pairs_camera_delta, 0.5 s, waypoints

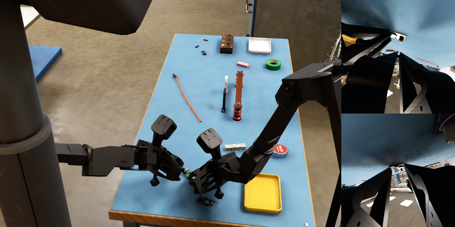R 61 163 1161, -56 15 81, -72 39 -57, 24. L 25 130 1150, 63 15 77, -68 -38 63, 4. Camera 1595, -2 -83 -56

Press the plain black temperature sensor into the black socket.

R: rotation rx=-0.1 ry=+0.0 rz=+0.0 grip=-4 | L: position x=+8 y=+13 z=+15 rotation rx=+1.0 ry=+0.6 rz=-0.4 grip=-2
